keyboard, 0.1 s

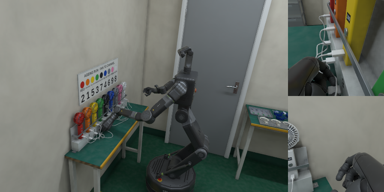R 59 862 2146, -74 66 -10, -42 -34 84, 9, tips 17 30 106, 18 64 108, 6 43 74, -10 40 66, -21 39 59. L -314 992 1586, -58 80 15, 21 -3 98, 4, tips 14 -34 106, 18 -60 109, 6 -45 63, -10 -43 56, -22 -42 51. Base. Camera 1023, 3 38 92, 100 -7 0

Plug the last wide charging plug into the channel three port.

R> x1 L> x4
